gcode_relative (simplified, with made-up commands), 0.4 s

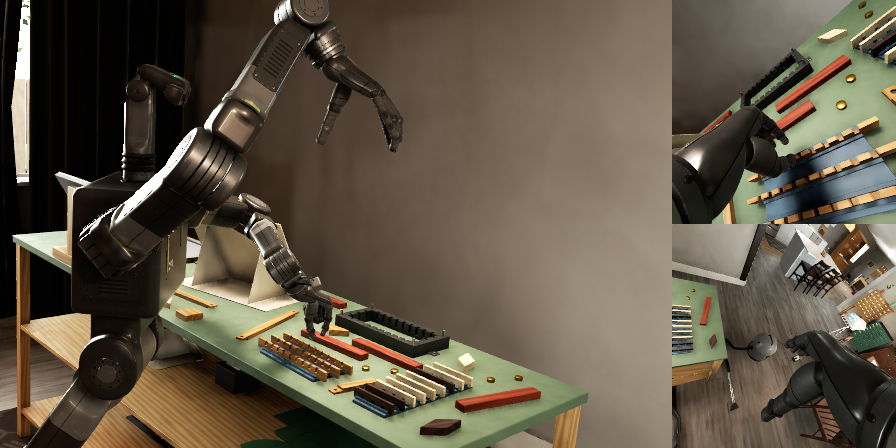R 422 -273 1470, 0 0 -100, 100 0 0, 96, tips 15 -12 123, 21 106 124, 4 106 125, -13 107 122, -28 104 102. L 375 308 932, 6 5 -100, -71 -70 -8, 8, tips 15 -31 125, 15 -63 126, 6 -44 75, -10 -40 66, -22 -39 60. Base. Camera 393 -1535 1572, 0 98 -19, 100 1 7

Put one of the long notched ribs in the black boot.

T2 G91 G1 X-1.5 Y-1.2 Z-26.9
